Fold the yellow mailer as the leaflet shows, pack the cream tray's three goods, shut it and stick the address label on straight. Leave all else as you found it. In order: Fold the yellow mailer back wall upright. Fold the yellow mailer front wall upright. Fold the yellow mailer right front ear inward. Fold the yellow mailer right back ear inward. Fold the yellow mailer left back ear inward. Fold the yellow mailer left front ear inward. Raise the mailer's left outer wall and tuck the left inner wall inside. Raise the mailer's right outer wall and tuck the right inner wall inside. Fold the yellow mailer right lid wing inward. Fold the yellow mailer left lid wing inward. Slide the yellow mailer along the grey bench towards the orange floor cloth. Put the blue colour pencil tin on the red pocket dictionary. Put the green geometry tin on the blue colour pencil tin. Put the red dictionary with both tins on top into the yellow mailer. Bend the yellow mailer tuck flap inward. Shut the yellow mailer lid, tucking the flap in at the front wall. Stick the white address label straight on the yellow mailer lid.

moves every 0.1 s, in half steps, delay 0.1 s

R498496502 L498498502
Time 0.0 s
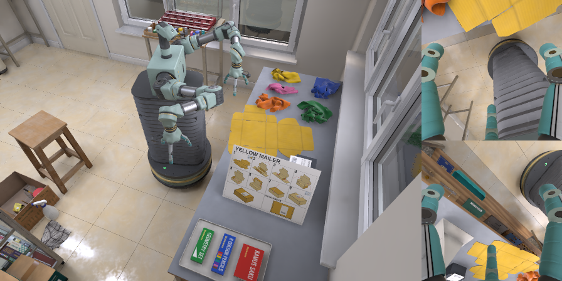C548 R449762475500600500511500599142t500418647i571541647m429541647e498714522 L532768613500600500489500401142t500582647i571459647m429459647e522708682

R498492502 L498494502
R498482502e503490503 L498484502e500488498
R497468503e503476503 L497468503e500474498
R499452504e503458503 L497450503e500456498
R499436504e503446505 L497436503e500444498
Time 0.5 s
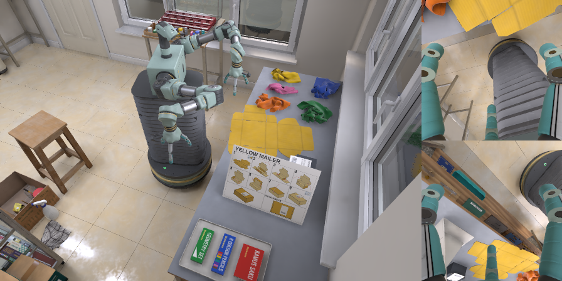C548 R449760475500600500511500599142t500418647i571541647m429541647e498712522 L532766613500600500489500401142t500582647i571459647m429459647e522706682

R498430502e501438504 L500430502e498438498
R498432502e502440502 L500434502e498440498
R498438502e502444502 L498438502e501444496
R498440502e503448503 L498440502e501444496
